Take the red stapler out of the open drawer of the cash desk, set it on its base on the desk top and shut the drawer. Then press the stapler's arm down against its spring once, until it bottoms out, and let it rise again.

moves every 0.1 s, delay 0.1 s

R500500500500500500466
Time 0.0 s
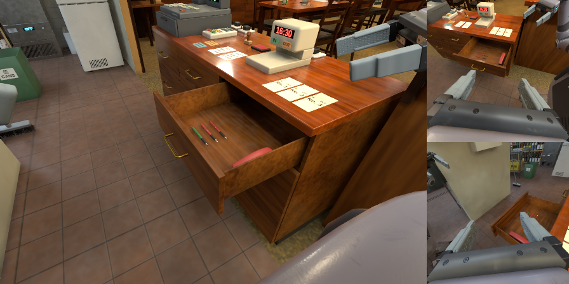C540 R552529335410538523523497597094e615570289 L454517292552557564568518429094e381536232

R499504504500502500500
R498511510500505500500
R496520518500509500500
R493528526500513499500
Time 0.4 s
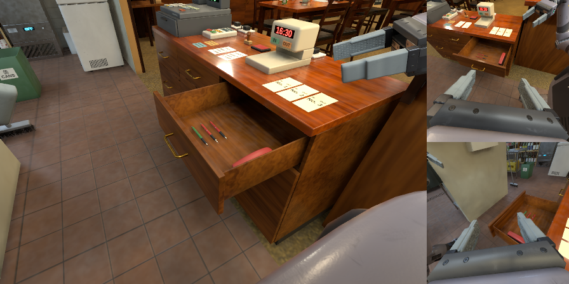C540 R551534340412538529531497595060e614573287 L454517292552557564568518429094e381536232

R491535532499516499500
R489540535499517499500
R487542536499518498500
R486542535498518498500
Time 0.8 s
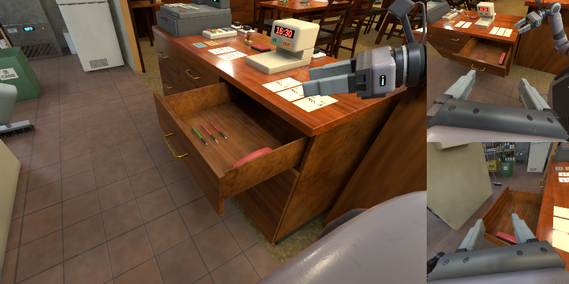C540 R546551355423541550553497585060e612579283 L454516292552557564568518429094e381536232

R485541532497518497500
R483541529497519497500
R482537525497519496500
R483532521496518496500
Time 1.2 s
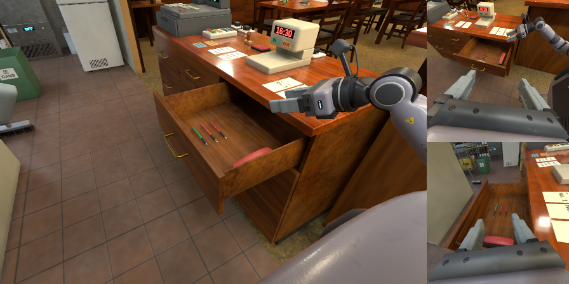C540 R539568368442547566574498567060e612578284 L454516292552557564568518429094e381536232

R484528516495518497500
R486524512495519497500
R487521508495519497500
R488518505495518498500
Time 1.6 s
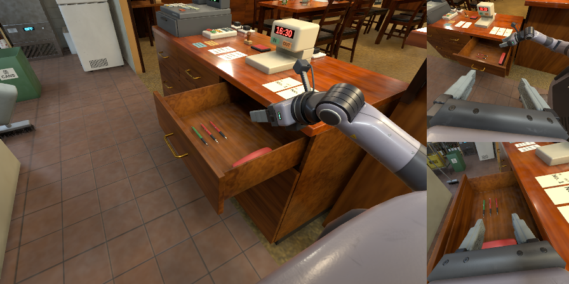C540 R532580373464555575590499544060e605579294 L454516292552557564568518429094e381536232

R489515503495518499500
R490513502496519499500
R491511501496518499500e472506519
R492510499495518499500e487484526
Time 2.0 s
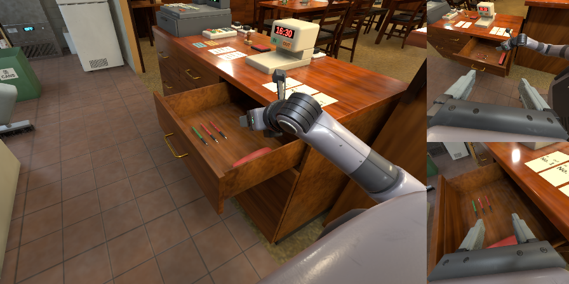C540 R528585374484560578598500521060e594585300 L454516292552557564568518429094e381536232

R494510498496519500500e493471530
R496509498496519500500e489474527
R496509498496518500500e482484522
R495508497496518501500e478491518
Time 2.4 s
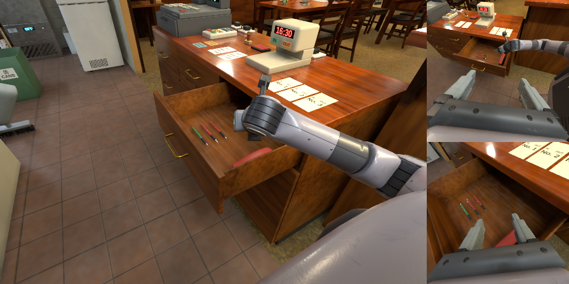C540 R525590373509566575599500489060e586575314 L454517292552557564568518429094e381536232

R495508496496518501500e475495515
R495507495496518501500e475497512
R495507494496518502500e476495511
R496506495497519502500e478492511
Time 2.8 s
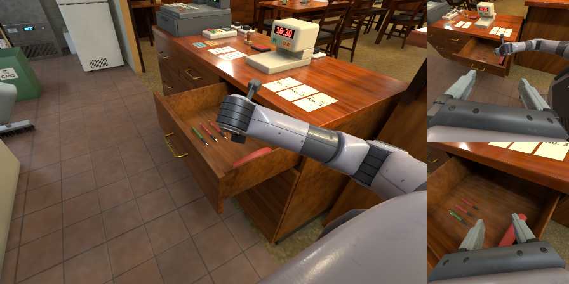C540 R522593371527571565592500462060e575573320 L454516292552557564568518429094e381536232

R496506495497518502500e483479515
R496506495497518502500e487463519
R498505495498519503500e486462517
R498505494498519503500e485469512
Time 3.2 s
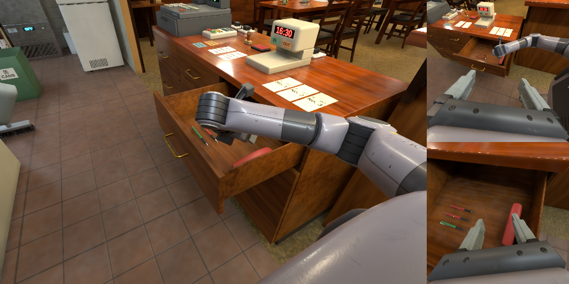C540 R521596369542574553578500437060e568560327 L454516292552557564568518429094e381536232

R497505494498519503500e482475509
R497504494498519503500e484481506
R497504494498518503500e484487504
R497504495498516503500e486490503
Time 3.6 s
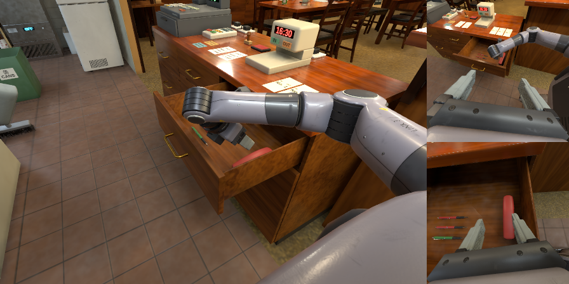C540 R520598366552577538559500420060e563552330 L454517292552557564568518429094e381536232

R497503496499513502500e489492502
R498502497500510502500e493495501
R498501498500506501500
R499501499
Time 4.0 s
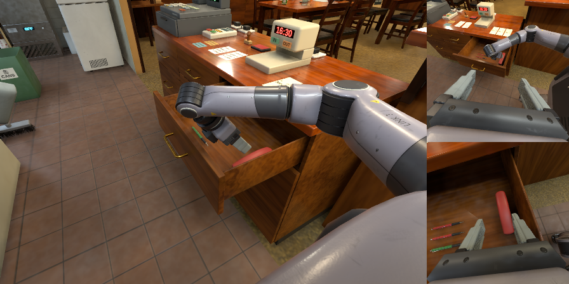C540 R518599365556578527543500410060e557549331 L454516292552557564568518429094e381536232

hold
hold
R501501500
R504507498e504498500
R507513496500499500500e508496500
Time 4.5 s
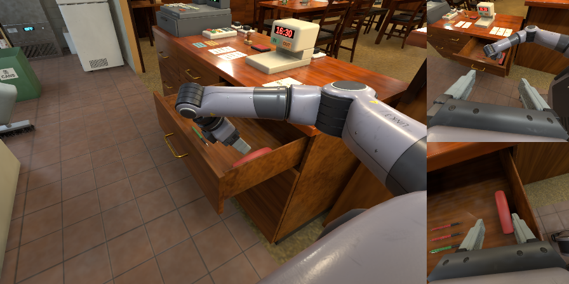C540 R519601364556578527543500410060e558549331 L454517292552557564568518429094e381536232

R512520497e511494500
R516525499e510498500
R516525502
R516524505
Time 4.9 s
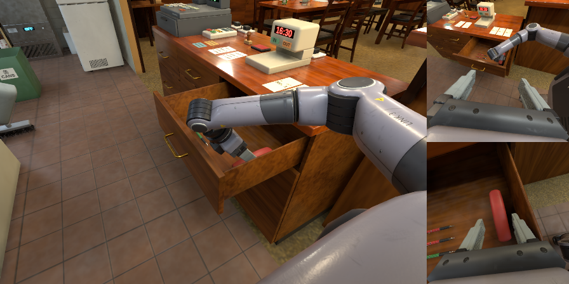C540 R524609363556578527544500410060e561547331 L454516292552557564568518429094e381535232

R516523508
R516522508
R513518506500499500500
R510514504
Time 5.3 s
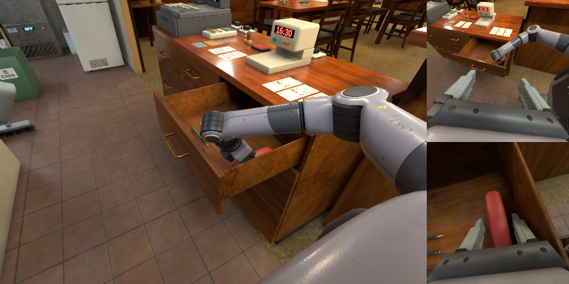C540 R531620367556578527544500410060e565552329 L454516292552557564568518429094e381535232

R506507503
hold
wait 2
R499500500500500500460
R499500500500500500460
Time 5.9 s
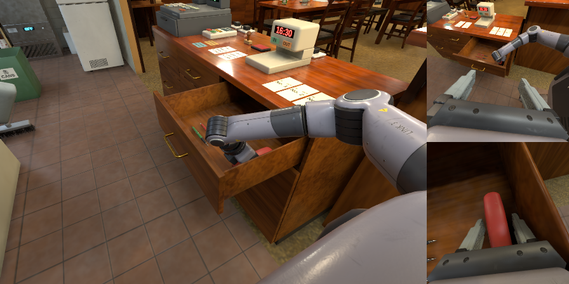C540 R533622367556578527544500410060e566552329 L454516292552557564568518429094e381535232

R500500500500500500460
hold
hold
R500500500500500500460
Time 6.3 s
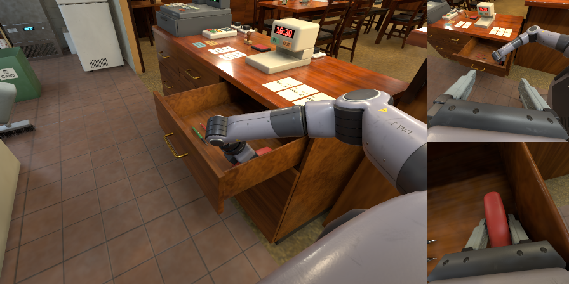C540 R533622367556578527544500410039e566552329 L454516292552557564568518429094e381535232

R500500500500500500490
R500500500500500501490
R500495500500500501490
R499487501
R498476502
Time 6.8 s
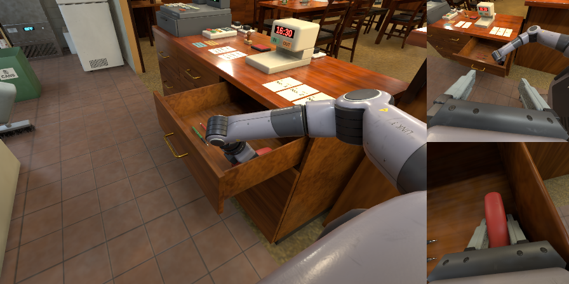C540 R533620367555579527544500410039e567551329 L454516292552557564568518429094e381535232

R498464502
R498455502500499500500
R498450502499497500500
R498447502500496500500e506467501
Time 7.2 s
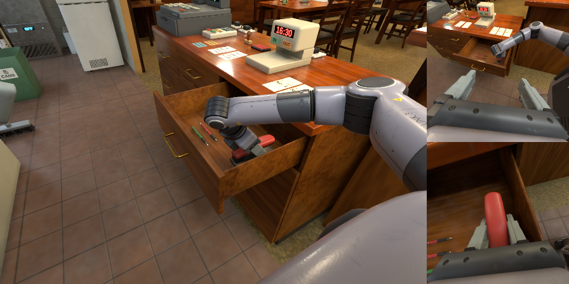C540 R532604368554579528546500411039e570544330 L454516292552557564568518429094e381535232

R499447502500495500500e504456499
R504448504500493500500e509454495
R512451508499491500500e516461491
R522459515499489500500e526474488
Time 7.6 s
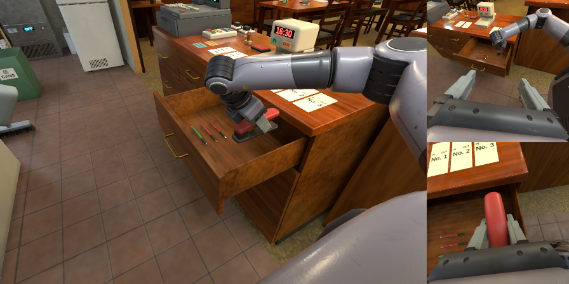C540 R533581370551579534555500416039e574525328 L454517292552557564568518429094e381536232

R532470522500487499500e534488486
R539481526500486499500e537498485
R542489528500486500500e537504484
R543495528500486500500
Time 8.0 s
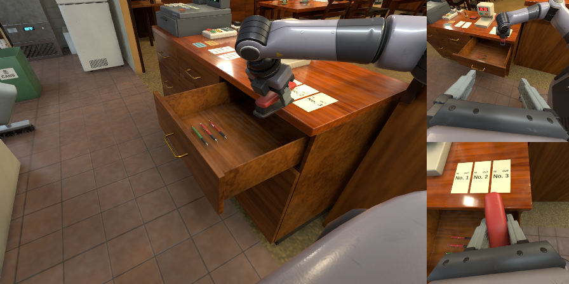C540 R548569380544579543570500429039e590523321 L454516292552557564568518429094e381536232

R544498528500486500500
R544498528500486500500
R543498528500486499500
R543498528501486499500
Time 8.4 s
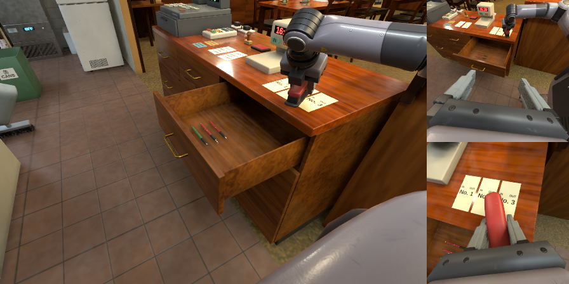C540 R567568393533579551584500446039e602528314 L454517292552557564568518429094e381536232

R543498528501486500500
R543498528500486500500
R543498527500486500500
R544498526500486500500
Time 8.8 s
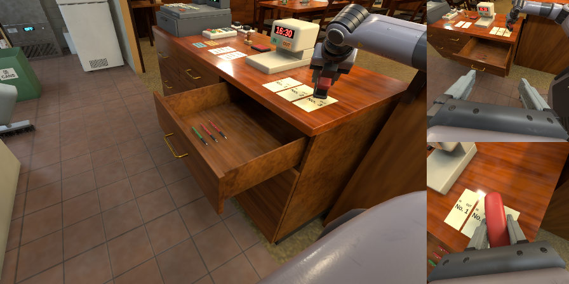C540 R586568406522579557594500465039e607531310 L454517292552557564568518429094e381536232

R544498526500486500500
R540502525500487500500
R535508522500489499500
R526513516501492499500
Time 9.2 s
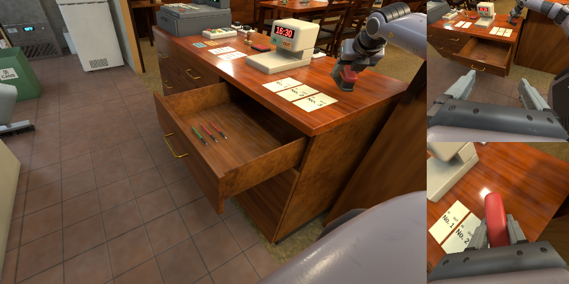C540 R605569417509579560599500484039e604532313 L454517292552557564568518429094e381536232

R513516509501495500500
R504513504
hold
hold
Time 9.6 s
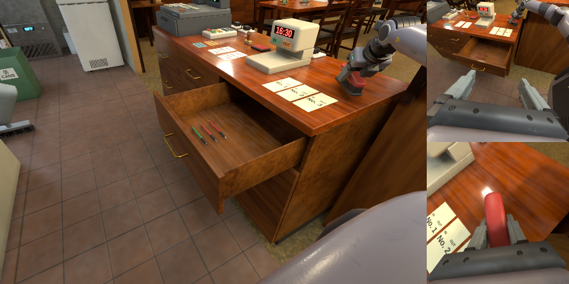C540 R611575421506579561600500491039e601534315 L454517292552557564568518429094e381536232

hold
R499500500
R498502501
R498505504
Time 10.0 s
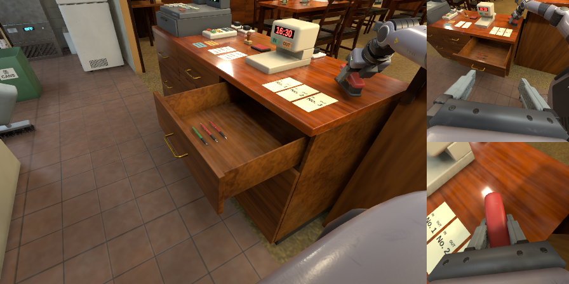C540 R611575421506579561600500491039e601534315 L454517292552557564568518429094e381536232

R497508506
R497510505
R499509503
R500508501
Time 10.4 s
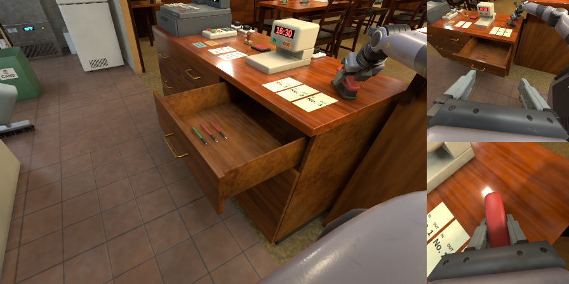C540 R610580423506579561600500490039e598535318 L454517292552557564568518429094e381536232

R499505500
R500504500
hold
hold
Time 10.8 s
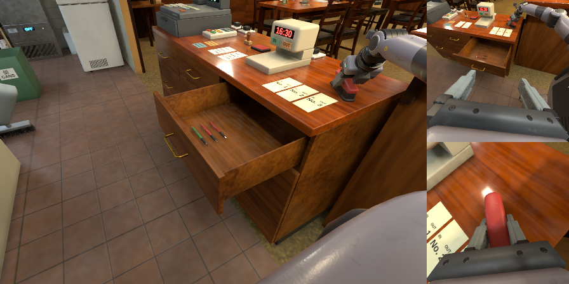C540 R610581424505579561600501490039e598536318 L454517292552557564568518429094e381536232

R500503500500500499527
hold
hold
hold
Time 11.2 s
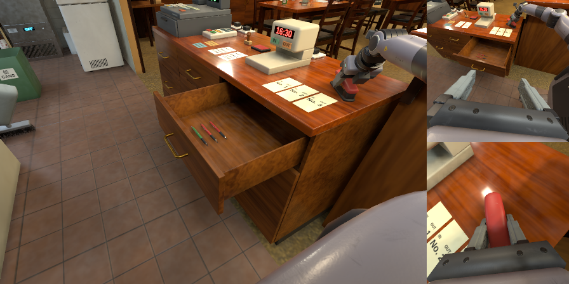C540 R610581424506579562600500490039e598536318 L454517292552557564568518429094e381536232

hold
hold
R500498499
R500493496
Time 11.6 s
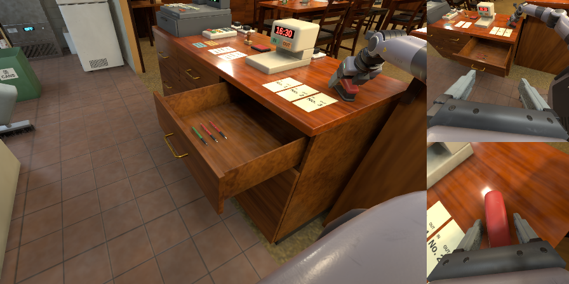C540 R610581423506579561600500490066e598536318 L454517292552557564568518429094e381536232

R499486490
R497477483
R493471478
R482471474500499501500
